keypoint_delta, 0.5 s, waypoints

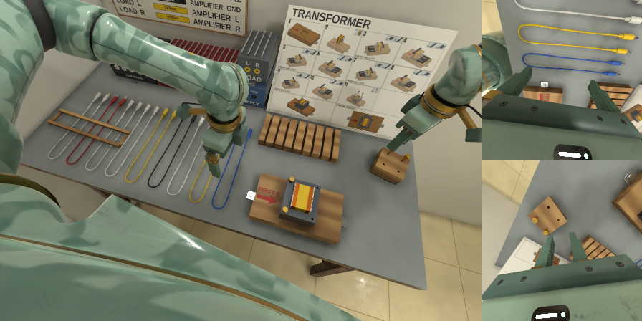R 385 446 314, -1 100 0, -85 -1 -53, 30. L -33 469 297, 0 100 0, 42 0 91, 110. Base. Head 25 60. Camera 575, 0 86 51, 100 0 0

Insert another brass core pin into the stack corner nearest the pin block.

R535539518503500499500501505 L500500500500500500500500500 B500500500 E501500
